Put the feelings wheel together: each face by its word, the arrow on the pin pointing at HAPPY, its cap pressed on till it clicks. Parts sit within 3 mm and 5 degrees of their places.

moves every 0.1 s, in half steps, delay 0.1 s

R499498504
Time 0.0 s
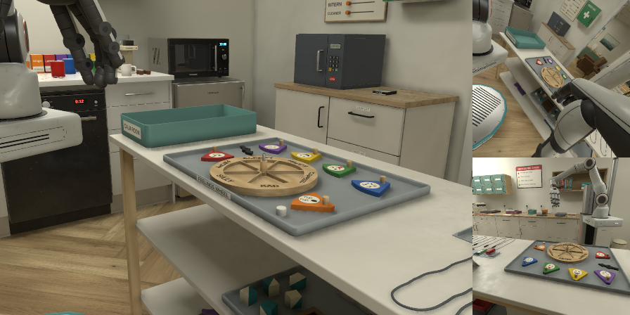C516 R434514400500600500558500582136t521485675i530648677m506649678r482650673l460647646e382421461

B499496501
B498487504
R502500500 B496475507
B495462511
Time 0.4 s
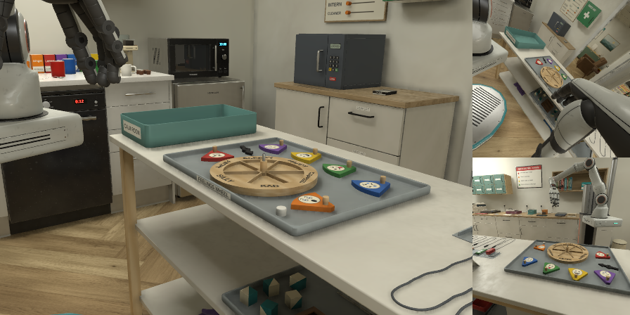C516 R437514398501600500557500582136t521485675i530648677m506649678r482650673l460647646e383421460

B493452514
B492444516
B491440517
B491438519
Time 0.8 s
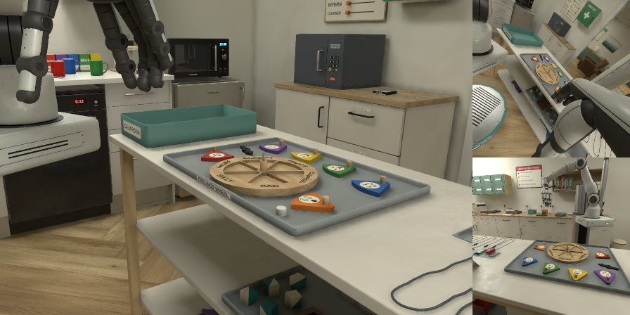C516 R457514386500600500553500585136t521485675i530648677m506649678r482650673l460647646e399421447

B491438519
B492441517
B493447515
B494456513
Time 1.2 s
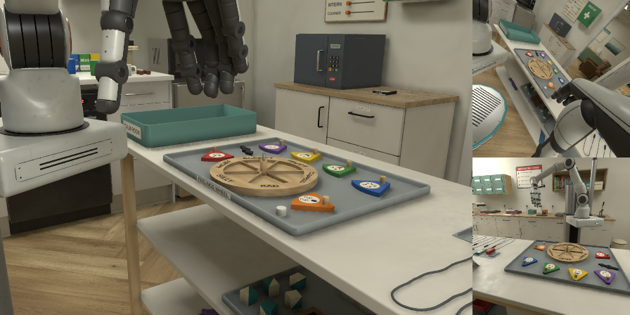C516 R482515373500600500549500587136t521485675i530648677m506649678r482650673l460647646e421421431

B495466511
B496478507
B498490503
hold
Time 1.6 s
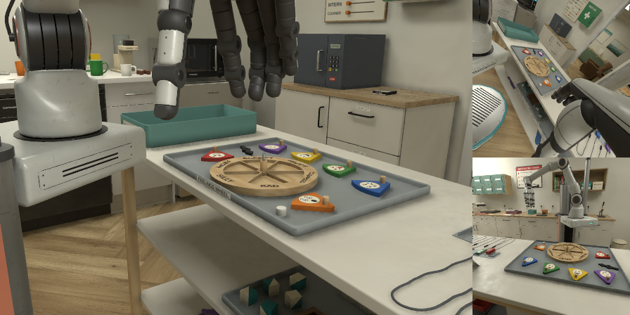C516 R494515368500600500546500589136t521485675i530648677m506649678r482650673l460647646e434421423

hold
hold
hold
hold
